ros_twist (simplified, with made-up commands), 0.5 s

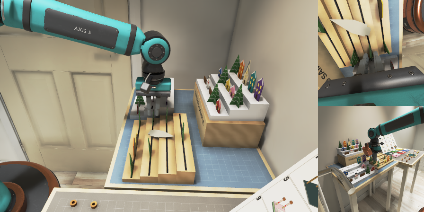R 631 331 74, 0 0 -100, -95 -30 0, 16. Camera 837 -242 475, -26 81 -53, 95 32 2

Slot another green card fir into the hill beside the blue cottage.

twist: {linear: {x: 0.000, y: 0.001, z: -0.003}, angular: {x: 0.00, y: 0.00, z: 0.00}}
gripper: {position: 0.000}
